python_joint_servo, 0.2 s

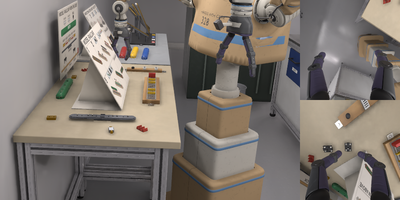R joints 122 56 -134 113 -69 11 29, 335 -398 94, -4 0 -100, -38 92 1, 41, tips 0 -30 146, 0 28 147. L joints -27 137 28 98 -74 39 -144, 365 436 260, 0 0 -100, 0 -100 0, 126, tips 0 75 146, 0 -74 147. Torso joints 528. Base. Camera 1142 1280 548, -47 -81 -34, -87 49 4
right.servo_j([2.132, 0.971, -2.335, 1.965, -1.208, 0.190, 0.513])
right.gripper.move(0.041)
right.move_thumb(0.000, -0.030, 0.146)
right.move_index(0.000, 0.028, 0.147)
left.servo_j([-0.468, 2.388, 0.492, 1.709, -1.295, 0.672, -2.506])
left.gripper.move(0.126)
left.move_thumb(0.000, 0.075, 0.146)
left.move_index(0.000, -0.074, 0.147)
torso.move(0.528)
base.move(0.000, 0.000, 0.000)

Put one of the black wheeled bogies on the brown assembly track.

right.servo_j([1.966, 1.018, -2.256, 1.910, -1.170, 0.072, 0.436])
right.gripper.move(0.042)
right.move_thumb(0.000, -0.029, 0.146)
right.move_index(0.000, 0.029, 0.147)
left.servo_j([-0.468, 2.388, 0.492, 1.709, -1.296, 0.673, -2.506])
